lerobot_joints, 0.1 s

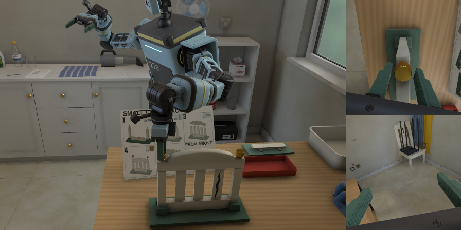R joints 71 68 -10 134 -101 65 22, 451 -261 539, 81 51 -29, 55 -83 9, 110. L joints 97 71 -66 65 80 -101 131, 472 628 268, -2 0 -100, -65 -76 1, 37. Torso joints 465. Base. Camera 912 1336 812, -51 -75 -43, -83 55 3
{"right_j1.pos": 71.3, "right_j2.pos": 68.2, "right_j3.pos": -9.7, "right_j4.pos": 133.7, "right_j5.pos": -100.9, "right_j6.pos": 65.1, "right_j7.pos": 21.6, "right_grip.pos": 100, "left_j1.pos": 96.9, "left_j2.pos": 70.6, "left_j3.pos": -65.9, "left_j4.pos": 64.6, "left_j5.pos": 80.4, "left_j6.pos": -100.7, "left_j7.pos": 131.5, "left_grip.pos": 34, "t1.pos": 465.4, "forward.pos": 0.0, "left.pos": 0.0, "turn_left.pos": 0.0}

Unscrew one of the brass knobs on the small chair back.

{"right_j1.pos": 71.3, "right_j2.pos": 68.2, "right_j3.pos": -9.7, "right_j4.pos": 133.7, "right_j5.pos": -100.9, "right_j6.pos": 65.1, "right_j7.pos": 21.6, "right_grip.pos": 100, "left_j1.pos": 96.4, "left_j2.pos": 70.6, "left_j3.pos": -65.1, "left_j4.pos": 64.6, "left_j5.pos": 80.1, "left_j6.pos": -100.6, "left_j7.pos": 102.4, "left_grip.pos": 34, "t1.pos": 465.5, "forward.pos": -0.2, "left.pos": 0.0, "turn_left.pos": 0.0}
